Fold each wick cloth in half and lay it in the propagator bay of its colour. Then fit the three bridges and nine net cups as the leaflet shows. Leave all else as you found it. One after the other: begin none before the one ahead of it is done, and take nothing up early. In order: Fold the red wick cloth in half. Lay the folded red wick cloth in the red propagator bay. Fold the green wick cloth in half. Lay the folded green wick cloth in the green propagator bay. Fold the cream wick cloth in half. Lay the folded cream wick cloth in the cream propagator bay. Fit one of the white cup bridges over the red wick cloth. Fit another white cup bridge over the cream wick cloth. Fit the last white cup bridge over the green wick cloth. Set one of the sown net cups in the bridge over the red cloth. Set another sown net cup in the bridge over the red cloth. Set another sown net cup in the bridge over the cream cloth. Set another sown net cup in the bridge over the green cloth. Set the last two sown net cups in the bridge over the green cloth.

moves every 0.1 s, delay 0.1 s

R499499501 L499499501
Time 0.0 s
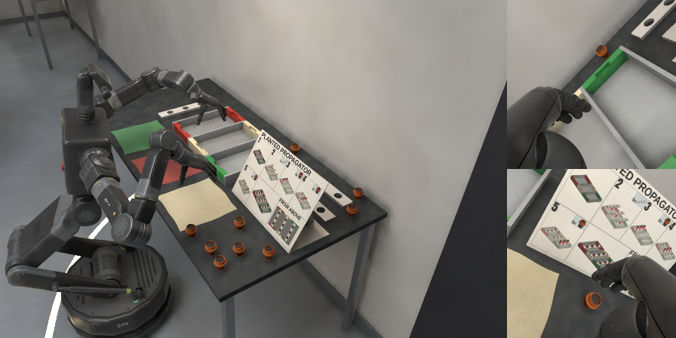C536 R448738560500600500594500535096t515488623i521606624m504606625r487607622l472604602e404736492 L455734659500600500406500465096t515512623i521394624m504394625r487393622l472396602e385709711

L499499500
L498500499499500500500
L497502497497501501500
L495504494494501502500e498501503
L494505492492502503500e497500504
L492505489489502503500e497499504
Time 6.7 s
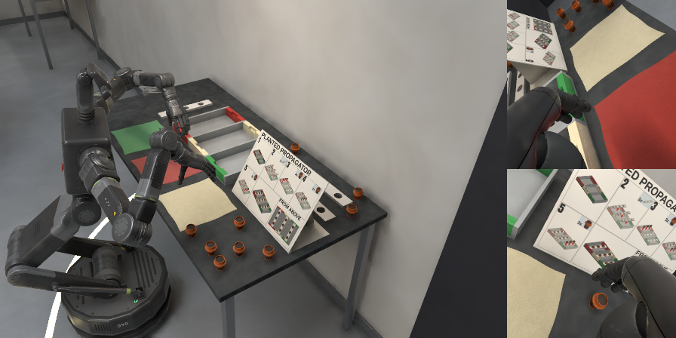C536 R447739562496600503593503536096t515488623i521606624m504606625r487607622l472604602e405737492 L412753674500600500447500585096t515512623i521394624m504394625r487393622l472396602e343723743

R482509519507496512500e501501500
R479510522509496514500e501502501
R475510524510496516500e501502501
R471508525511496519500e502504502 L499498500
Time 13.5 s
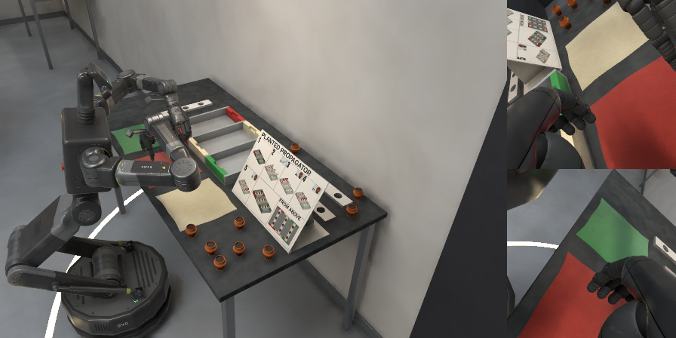C536 R387761635500600499447501585063t515508624i521585626m504586625r488586622l473593608e441726550 L414761670500600500448500585062t515492624i521415626m504415625r488414622l473407608e346725743

R493517511500501500500t500512499i500495499m500497499r500495500l500491500 L505517490500501500500t500488499i500505500m500503500r500505500l500509500
R493516511t499500500i500498500m500498500r500498500l499500500 L505516491t499500500i500502500m500502500r500502500l499500500
R493516510500501500500t500503500i500495500m500495500r500496500l500495500 L505516491t500497500i500505500m500505500r500504500l500505500
R494516509501501500500t500500501i500497500 L505516492500501500500t500495500i500504500m500502500e508504497
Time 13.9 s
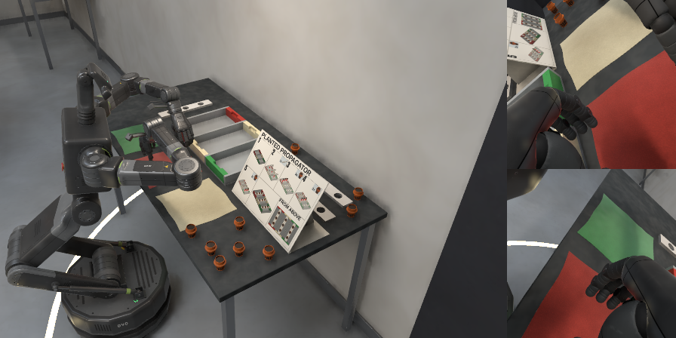C536 R384768640500600499448501586049t515516624i521580625m504581625r488580622l472584609e441730556 L417768667500600500448500586049t515484624i521420626m504419625r488420622l472416609e350728741

R495516507t501515498i500493499e500507508 L504516493t502477496i500512499m500506499
R496515505t500501500i500499500m500498500l500499500 L503515495t500497500i500503500m500502500
R497514503t501510499i500494500m500496500 L501514496t500505500i500499500
R498514501t500493501i500502501m500499500 L500514498
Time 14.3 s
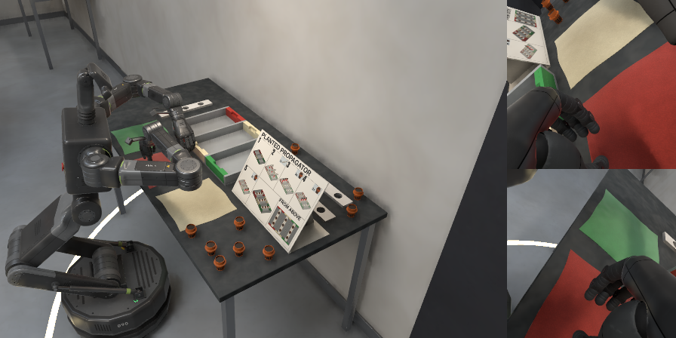C536 R383774643500600500449500586039t515522624i521575625m504577625r488578622l473580609e441733560 L419774665500600500449500586032t516473623i521428625m504424625r488422622l473420609e353730740

R499514500 L499514498i500497500
R499514499 L500514499
R499513498m500501500 L499513499
R499512499 L500511499
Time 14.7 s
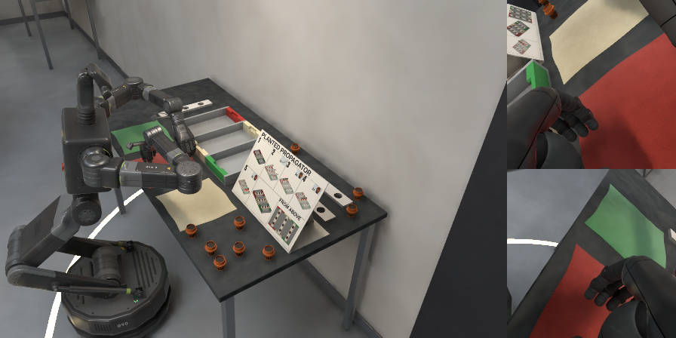C536 R382780643500600500449500586044t515517625i521576626m504576625r488578622l473580609e441737560 L419781664499600500449500586044t515483624i521424625m504424625r488422622l473420609e353733740

R499509499 L500509499
R500507499 L499507499
hold
R500501499 L499500500
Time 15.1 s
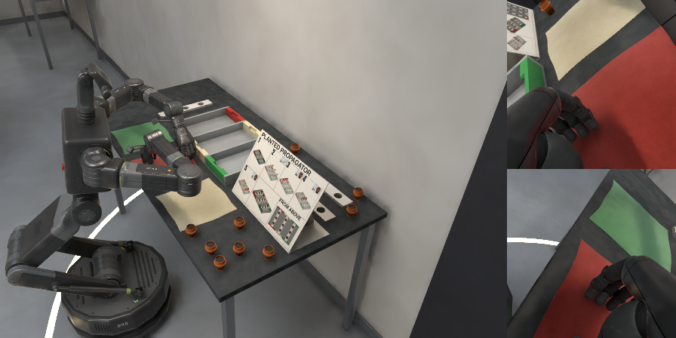C536 R382784643500600500449500586045t515517625i521576626m504577625r488578622l473580609e441740560 L419784664500600500449500586044t515483624i521423625m504424625r488422622l473420609e353735740

hold
hold
L500499499
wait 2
L500499498
hold
L500499498
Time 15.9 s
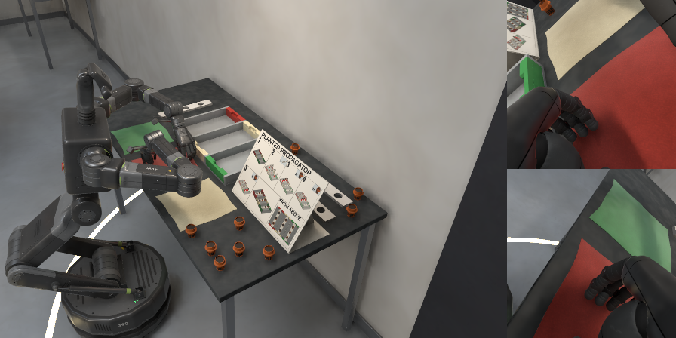C536 R383784643500600500449500586045t515517625i521576626m504577625r488578622l473580609e441740559 L419784664500600500449500586044t515483624i521423625m504424625r488422622l473420609e353735740

hold
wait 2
R499501499 L499501499
R499505499 L499504499
R499507499 L499507499
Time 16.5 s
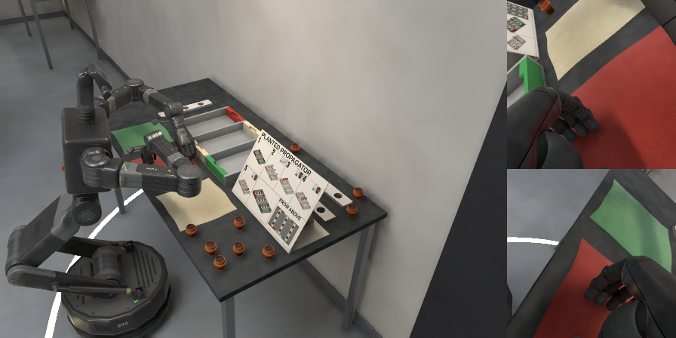C536 R382785643500600500449500586045t515517625i521576626m504577625r488578622l473580609e441740559 L419785664500600500449500586044t515483624i521423625m504424625r488422622l473420609e353735740

R500508499 L500508499
R500507499 L500508499
R499505499 L499506499
R499505499
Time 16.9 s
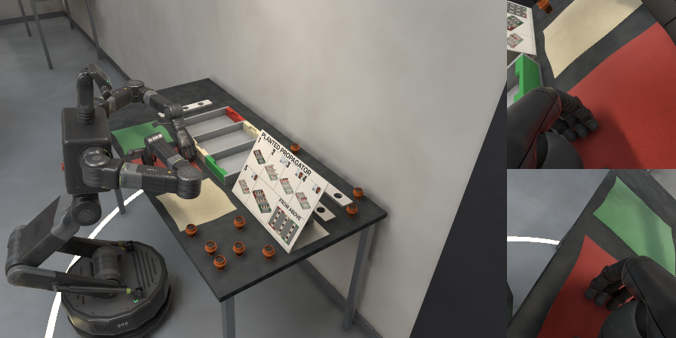C536 R382787643500600500449500586045t515516625i521576626m504577625r488578622l473580609e440742559 L419787664500600499449501586044t515484624i521424625m504424625r488422622l473420609e353737740

R500504499 Lm500498500
R500503499t500501500 L499504500t500500501
R500502499i501502500 L499503500i500498501m500498501
L499502500m500498501
R500501499
L499502500i500498500
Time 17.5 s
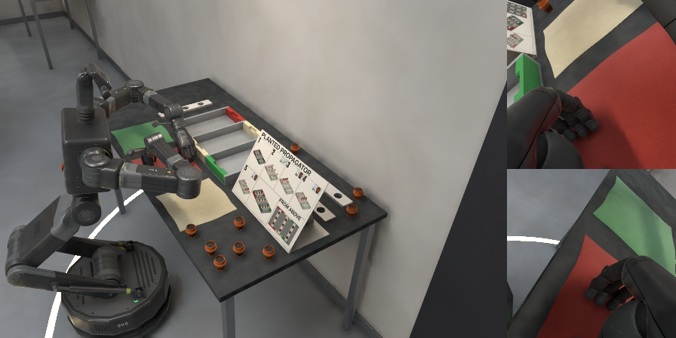C536 R382787643500600500449500586045t515516625i521576625m504577625r488578622l473580609e440742559 L419787664500600499449500586044t515483625i521424626m504423625r488422622l473420609e353737740

Rt500501500
hold
R500502499 L499501499i500498500
Rm500500501 Li500498500
hold
Ri500501500
hold
Rt500502499m499500500
Rt500504500i500498500m499497500r500497500l500498500 Lt500497500i500502500m500502500r500503500l500503500
Rt500505500i500495500m500495500r500495500l500495500 L499502500t500494500i500505500m500505500r500505500l500505500
Rr500495500 Lr500505500
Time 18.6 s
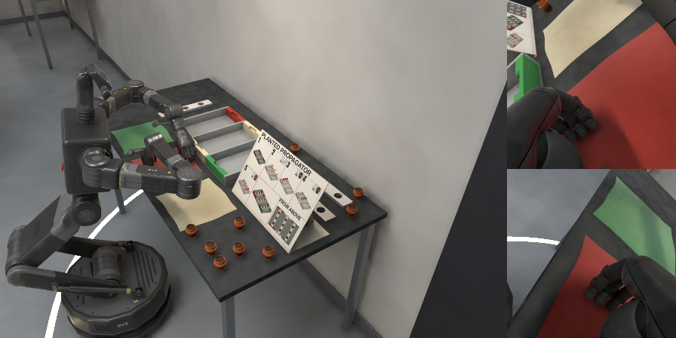C536 R382787643500600500449500586045t515516624i521576625m504577625r488576622l472579609e440742559 L419787664500600500449500586044t515483625i521423625m504424625r488424622l473422609e353737740

Ri500495500m500495500r500495500l500495500 Li500505500m500505500r500505500l500505500
R500502499t500506500i500495500m500499500r500495500l500495500 Lt500499499i500506500m500505500r500505500l500505500
Rt500501500i500495500r500495500l500495500 Lm500505500r500505500l500505500
Ri500495500r500495500l500495500 Li500507500m500505500r500505500l500505500
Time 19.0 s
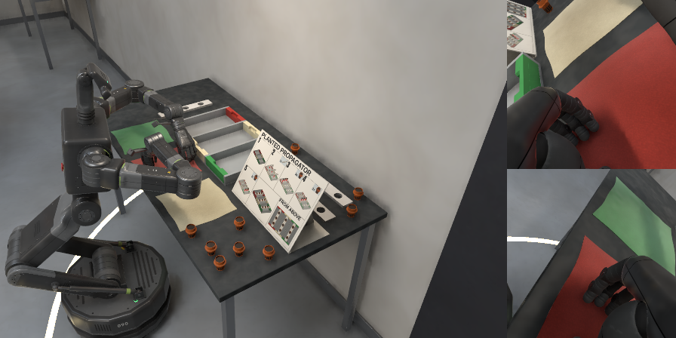C536 R382787643500600500449500586041t515517625i521570625m504576626r488570622l472572609e440742559 L419787664500600500449500586038t515481625i521426626m504429625r488430622l473428609e353737740

Ri500495500r500495500l500495500 Li500507500m500505500r500505500l500505500
R499501499i500495500r500495500l500495500 Li500503499m500505500r500505500l500505500
Ri500495500r500495500l500495500 Lm500505500r500505500l500505500
R500502499i500494500r500495500l500495500 Lm500505500r500505500l500505500
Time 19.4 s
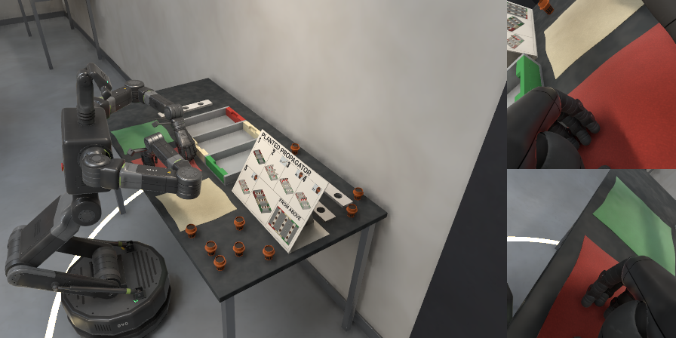C536 R382787643500600500449500586038t515517625i521564626m504576626r488564622l472566609e440742559 L419787664500600499449501586034t515481624i521427626m504436625r488436622l472434609e353737740

Ri500494500r500495500l500495500 Li500502500m500506500r500505500l500505500
Ri500494500r500495500l500495500 Lt500492499i500504499m500503499r500499500l500499500
R500502499t500505500i500497499r500502500l500501500 Lt502474494i499512497m500508497r500499500l500498500
Rt501522496i499488496m500494499r500503500 Lt504459485i499521493m500512494r500499500l500499500
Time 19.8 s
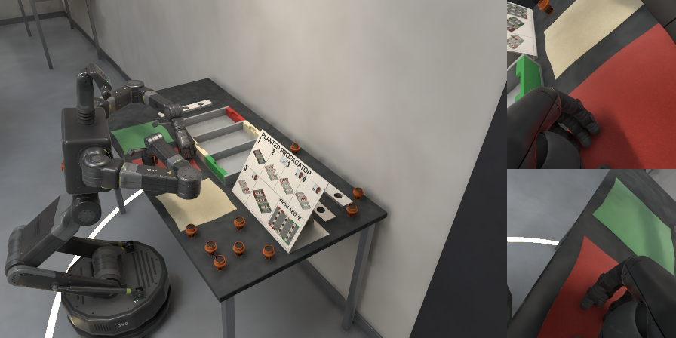C536 R382787644500600501449499586036t515517625i521561627m504575626r488558622l472560609e440742559 L419787664500600499449501586028t515477624i521431625m504437626r488440622l472438609e353737740

Rt503538488i498480491m500489497r500503500l500502500 L499502500t500501501i500501501m500500501r500505500l500505500
Rt505548479i498474488m500486495r500499500 Lt498510505i501496503m500496502
Rt505535482i499481491m500487496r500497500l500497500 Lt498513507i501496503r500506500l500506500
Rt505526486i500481492m500491498r500495500l501496500 Li500498502r500506500l500506500
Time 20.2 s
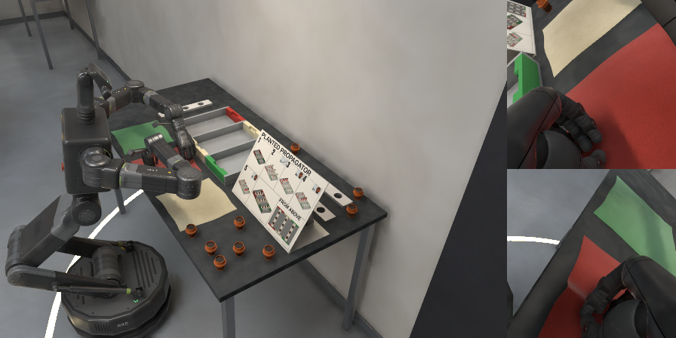C536 R382788643500600500449500586000t515544619i520550622m504563622r488560622l472562609e440742559 L419788664500600500449500586009t515465623i521441624m504442624r488443622l472441609e353737740

Rt501485507i500505503m500505504r500498500l501497500 L500499499t500499501i500500501r500505500l500506500
Rt502488507i500501502m500503504r500494500l500494500 Lt500497501i500501501r500506500l501506500
Rt503492506i501499501m500501503r500494500l500495500 Li500502501r500506500l501505500
Rt502500502l500495500 Lt499496500i500503500
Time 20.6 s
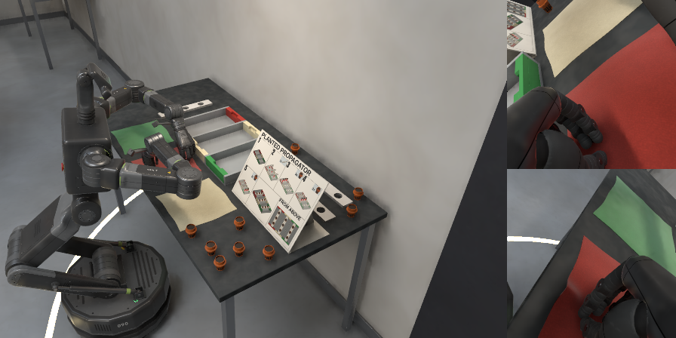C536 R383787643500600500449500586003t514538623i520550624m504562624r488555622l472557609e440742559 L419787664500600500449500586009t516464624i521442625m504439625r487450622l472448610e353737740

Rt501503501i500497500m500496501r500494500l500494500 Lt499494500i500504500
Ri500498500m500496500r500497500 Lt499495500m500502500r500499500
Rt501492500i500513501m500502500r500511500l500512500 L499500499t500510500i500493500m500497500r499484500l499482501
R500501499t502484499i500517501m500509499r500519500l500522500 L499499500t500519499i500484499m500492500r500481500l499479501
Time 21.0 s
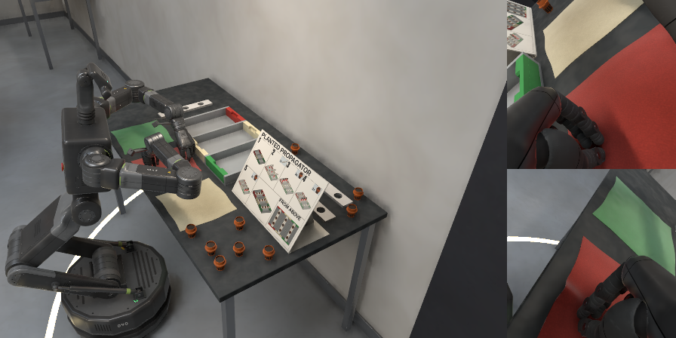C536 R383787643500600500449500586001t514538625i521549625m504559626r488549622l472551610e440742559 L419787664500600500449500586003t515460625i521444626m504439625r487452622l473451609e353737740

R500499499t502476499i500519500m500518500r500519500 L499498500t500528497i500476498m500486500r500478501l499476500
R500497499t502470498i500529499m500523499r500516500l500515500 L499496500t501532496i500471497m500481500r501483500l501480499
R499496499t500474499i499533498m500520500r500516500l500518499 L499495499t500523499i500481500m500481500r501482500l500481499
R499495499t499484500i499526498m500516500r500520500l500519498 L499495499t500515501i500486501m500482500r500480499l500482498
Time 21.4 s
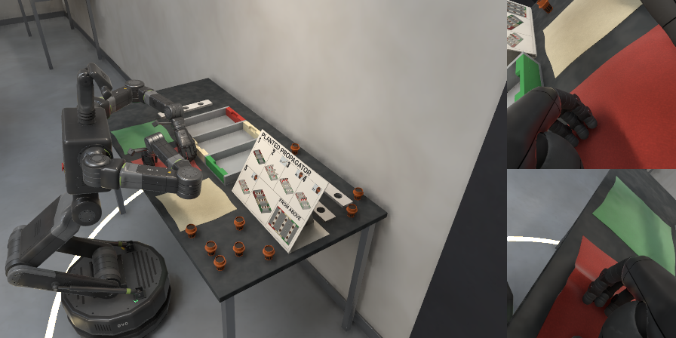C536 R383787643500600500449500586049t516513624i521575625m504579625r487571622l472575610e440742559 L419787664500600500449500586055t515490622i521417623m504423625r488427623l472422610e353737740

R499495499t499488501i500517500m500514501r500518500l500519496 L499495499t500510502i500492502m500483500r500482500l501484496
R500496499t499489501i501512501m500515500r500519499l501516495 L499496499t500511501i500490502m500483500r500479499l501486494
Rt500487499i501511500m500516500r500516499l501513494 Lt500512500i500487500m500484500r500482499l501488494
Lt500509499m500490500r500487499l500492496
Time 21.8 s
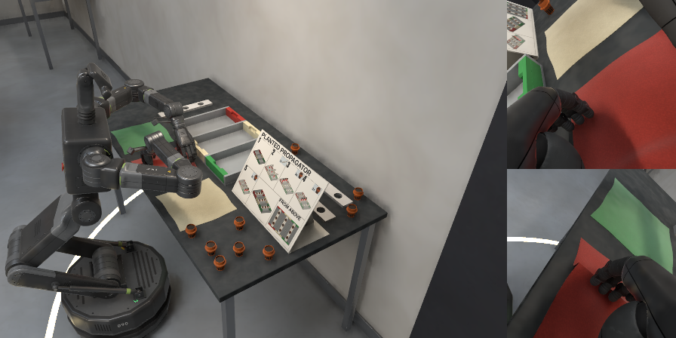C536 R383785643500600500449500586089t515495624i521600625m504598625r487595622l472598605e440741559 L419785664500600500449500586089t515506624i521402626m504401626r488403622l472402606e353736740

Rr500508500l500504498
Rr500505500l500501500
Ri500501500
Rl499500500
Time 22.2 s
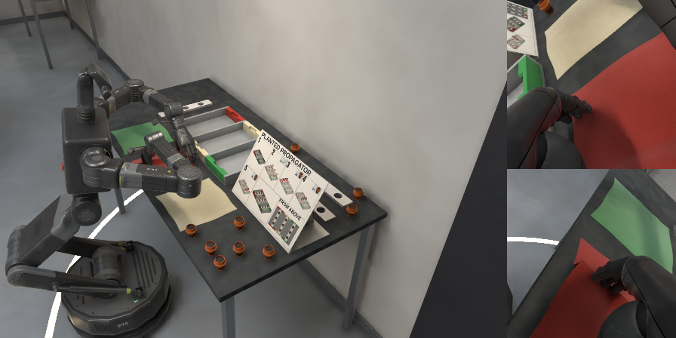C536 R383785643500600500449500586096t515488623i521605624m504606625r487606622l472604602e440741559 L419785664500600500449500586096t515512623i521397625m504394626r488393621l472396602e353736740

Rl500501500
hold
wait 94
R499497500 L499498499
R499494500 L499496499
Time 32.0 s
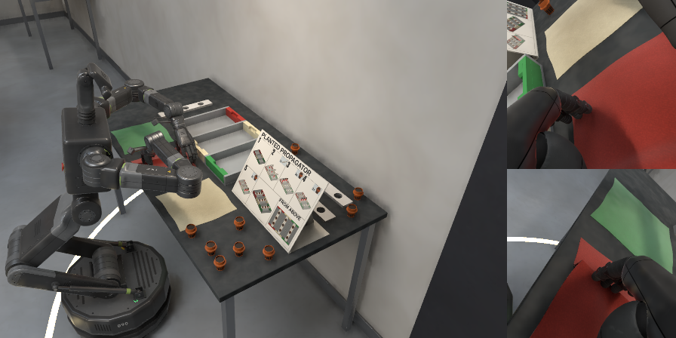C536 R383785643500600500449500586096t515488623i521606624m504606625r487606622l472603603e440741559 L419785664500600500449500586096t515512623i521397625m504394626r488393621l472396602e353736740

R499491499 L499495499
R499489499 L499495499
R499488500 L498495500
R498489502 L497494500
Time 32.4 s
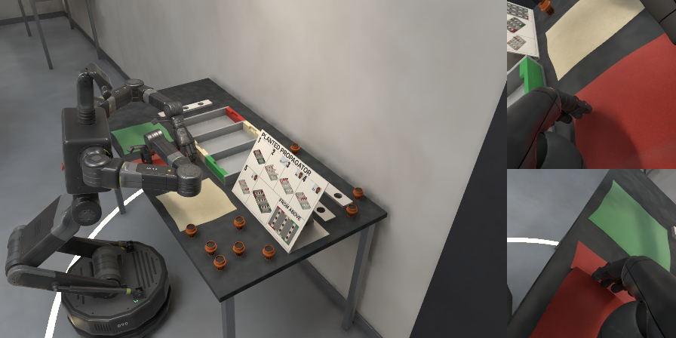C536 R383783643500600500449500586096t515488623i521606624m504606625r487606622l472603603e441739559 L419784664500600500449500586096t515512623i521397625m504394626r488393621l472396602e353736740

R496493505 L497495501
R494496507500501500500 L496497502500501499500
R493498509 L496499503
R493498510500501500500 L495499502500501500500
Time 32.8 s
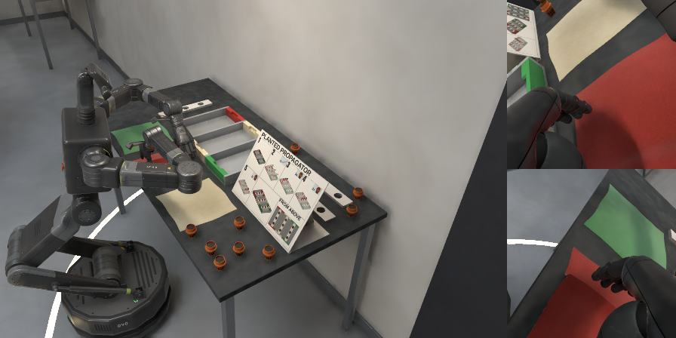C536 R381780645500600500449500586096t515488623i521606624m504606625r487606622l472603603e441738562 L418783665500600500449500586096t515512623i521397625m504394626r488393621l472396602e352735741

R493500509500501500500 L496499502
R493501508 L496500502500501500500
R495504506500501500500 L497502502
R497507503 L498503501
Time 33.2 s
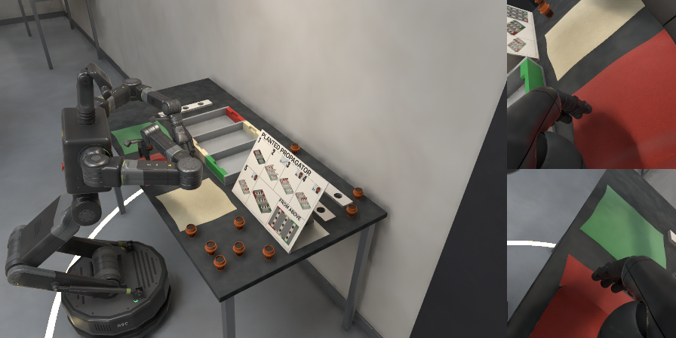C536 R379780649500600500450500587096t515488623i521606624m504606625r487606622l472603603e440738568 L416783666500600500450500587096t515512623i521397625m504394626r488393621l472396602e350735741

R498510501 L499504500
R499511499 L500505499
R501509496 L500504497
R503507494 L501503496
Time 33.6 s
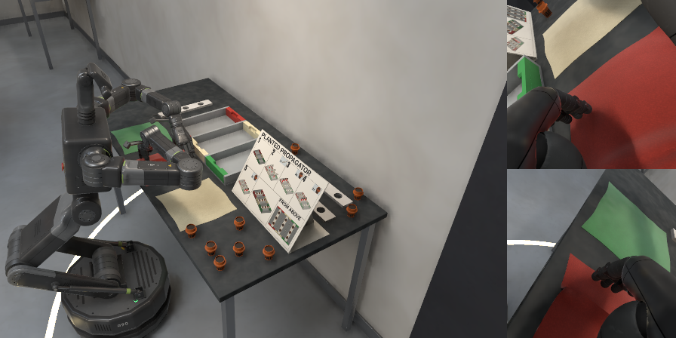C536 R378784650500600500451500587096t515488623i521606624m504606625r487606622l472603603e440740569 L416785667500600500451501587096t515512623i521397625m504394626r488393621l472396602e349736741

R504504492 L502501494
R505502491 L503501494
R504500491 L502500495
R503500493 L502500496
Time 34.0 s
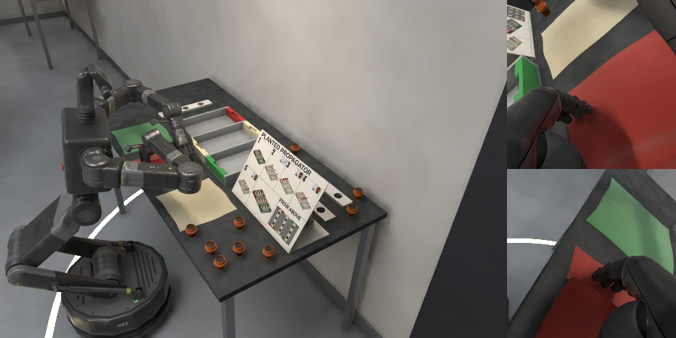C536 R380786648500600500451500587096t515488623i521606624m504606625r487606622l472603603e440742566 L417786665500600500451501587096t515512623i521397625m504394626r488393621l472396602e351737741

R501499496
L500499498
hold
hold
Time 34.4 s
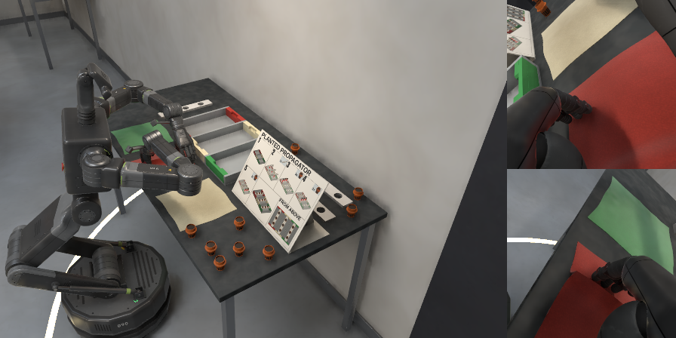C536 R381786646500600500451500587096t515488623i521606624m504606625r487606622l472603603e440742563 L417786665500600500451501587096t515512623i521397625m504394626r488393621l472396602e352737740

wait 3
R500500499 L499500499
R500503499 L499502499
R499505499 L499505499
R499505499 L500505499
R499504498 L500505499
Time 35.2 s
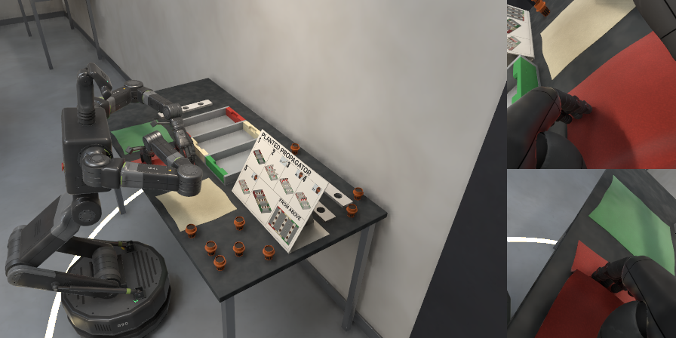C536 R381787647500600500451500587096t515488623i521606624m504606625r487606622l472603603e440743563 L417787664500600499451501587096t515512623i521397625m504394625r488393621l472396602e351738740

R500504498
L499504500
R500502499 Lm500498500
Rm501500501 L499503500
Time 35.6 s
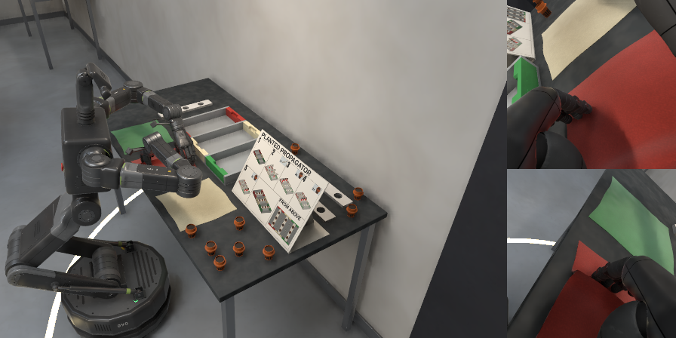C536 R381788646499600501451499587096t515488623i521606624m503606625r487606622l472603603e440743562 L417788664502600499451502587096t515513623i521397625m504395625r488393621l472396602e351738740

R500503499 Lt500499500
Rm501501501 Lm500498500
hold
Rt499500500m501501501
Lm500498501
hold
Lm499497501
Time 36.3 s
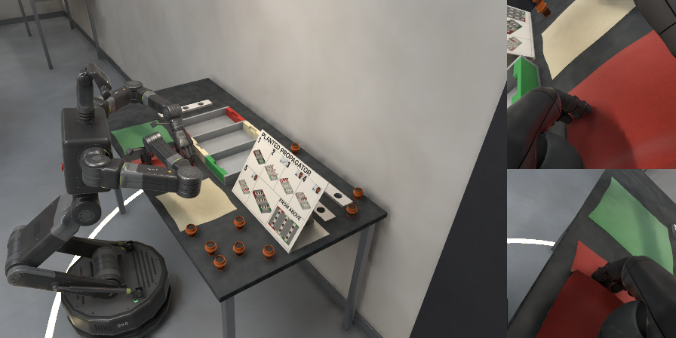C536 R381788647499600502451498587096t515488623i521606624m504606625r487606622l472603603e440744562 L417788664502600499451502587096t515513623i521397625m504394625r488393621l472396602e351738740

Rt499500499
Lt499498500
hold
Rt500500501
hold
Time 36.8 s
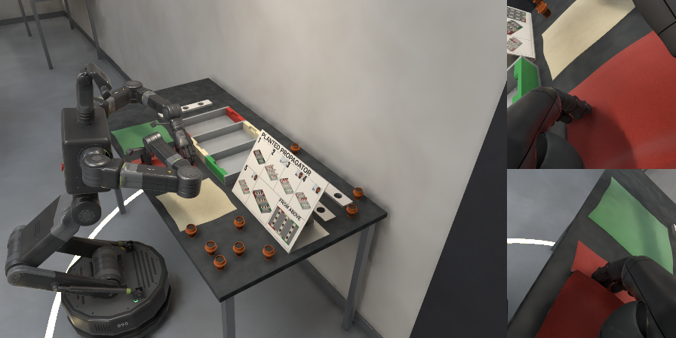C536 R381788647499600502451498587096t514488622i521606624m504606625r487606622l472603603e440744562 L417788664502600498451502587096t515512622i521397625m504394626r488393621l472396602e351738740

Rt501500501m501502501 Lt500498500i500498499
Lt501497501
Lt501497501m500496500
hold
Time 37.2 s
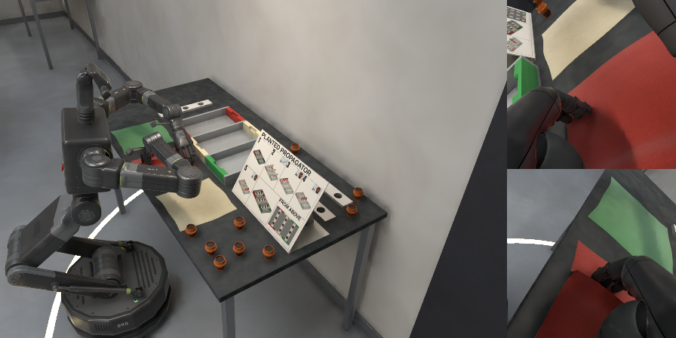C536 R381788647499600502451498587096t515488623i521606624m504606626r487606622l472603603e440744562 L417788664502600498451502587096t515510623i521398625m504394626r488393621l472396602e351738740

hold
Rm500502500 Lt501498500
Lm499496499
hold
Rt501499500
Rm500503500 Li500495499
R499503498499500500500 L499503499500500501500i500494498
R499502498500500500500 Li500494498
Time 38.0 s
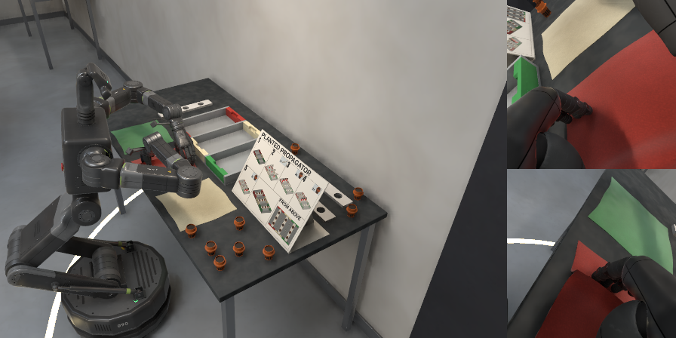C536 R381788647499600502451498587096t515488623i521606624m504606625r487606622l472603603e440744562 L417788665501600499451502587096t515509623i521398625m504394625r488393621l472396602e351738740

L499502499i500498499
R500502499 Li500501500m499497500
Rm501502499 L500502499500500500500
Lt502499500
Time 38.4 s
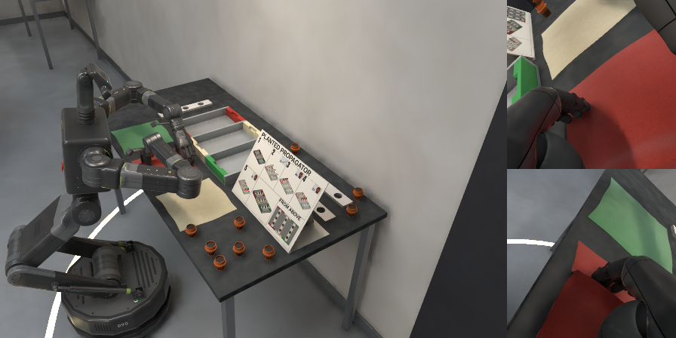C536 R381788646499600502451498587096t515488623i521606624m504607626r487606622l472603603e440744562 L417788665501600498451502587096t515509623i521393624m504393625r488393621l472396602e351738740

hold
R499502499 L499502499t501498501m500499500
Lt501499501
Rm500501500
Rt500504501i500491501m500495500r500495500l500496502 Lt500489503i500510502m500506501r500505500l500503502
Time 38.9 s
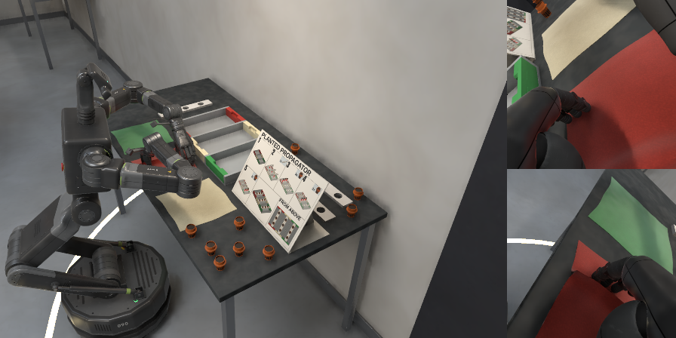C536 R381788647500600502451498587096t515487623i521606624m504607625r487606622l472603603e440744562 L417788665501600498451502587096t516509623i521394624m504392625r488393621l472396602e351738740

Rt500510501m500489500r500490500l500492504 Lt500490502m500512500r500510500l500507504
Ri500492501m500487501r500488500l500496502 L499503499i500509501m500514500r500512500l500509504
R500503499i500494501m500493501r500495500l500497501 Lt500496501i500505500r500505500l500504502
Rt500509501m500498501r500497500 Lt500482502i500507501m500502501r500503500l500503501
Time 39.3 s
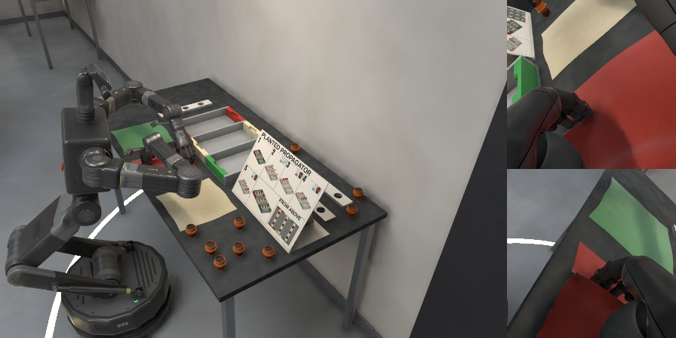C536 R381788647500600502451498587092t515492623i521597625m504601625r487596622l473595607e440744562 L417788665501600499451502587090t515507624i521404625m504400625r488404621l472404606e351738740

R500503499t500519503i500492501m500494501r500497500l499499501 Lt501462500i500517501m501507501r500502500l500501501
R500503499t501537501i499483501m500489501 Lt503444494i500525500m501512501
R500502499t503554495i499474500m500483501 L499503499t503448493
Rt503552493i499477499m500485500 Lt503457490i500516497m500510499r500505500l501505502
